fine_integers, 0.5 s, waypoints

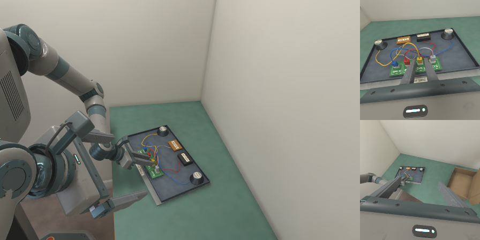R 461 -198 541, 41 64 -65, 55 -74 -38, 128. L 485 272 59, 72 35 -60, 44 -90 0, 29. Base. Camera 535 -546 929, 8 79 -60, 100 -4 8
46080,-19768,54097,-23569,-5703,-8109,12800,48473,27160,5935,-25744,-6036,-12862,2887,0,0,0

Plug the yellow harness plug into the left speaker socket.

46033,-19787,54110,-23574,-5707,-8113,12800,43781,24878,14841,-27740,-6527,-9362,2887,3,10,1
